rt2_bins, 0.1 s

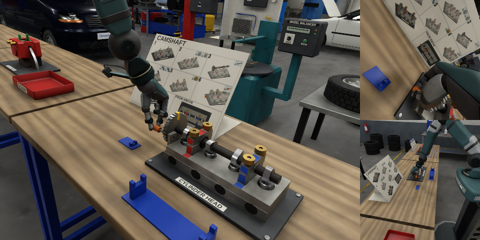R 465 -280 935, -24 -22 -95, 97 -14 -21, 3, tips 16 34 124, 17 59 125, 6 45 63. Base. Camera -38 -678 1279, 76 48 -45, 56 -82 7

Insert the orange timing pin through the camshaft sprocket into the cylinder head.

0 128 125 128 129 130 128 255 128 128 128 128 128 128 128 128 128 128 128 128
